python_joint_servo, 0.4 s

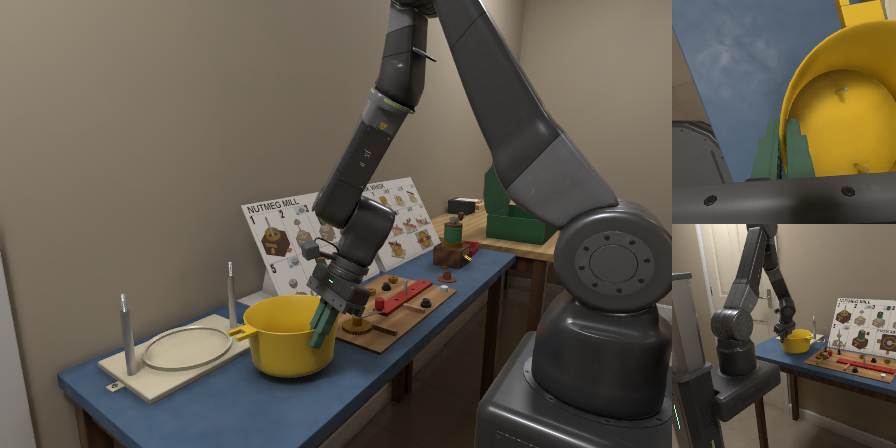R joints -6 42 107 58 25 60, 462 89 88, 24 38 -89, 95 -29 13, 4. Torso joints 495. Base. Camera 33 582 434, 60 -77 -21, -79 -61 0
arm.servo_j([-0.109, 0.727, 1.867, 1.006, 0.435, 1.042])
arm.gripper.move(0.004)
torso.move(0.495)
base.move(0.000, 0.000, 0.000)

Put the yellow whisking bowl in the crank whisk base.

arm.servo_j([-0.192, 0.678, 1.738, 0.747, 0.539, 1.337])
arm.gripper.move(0.000)
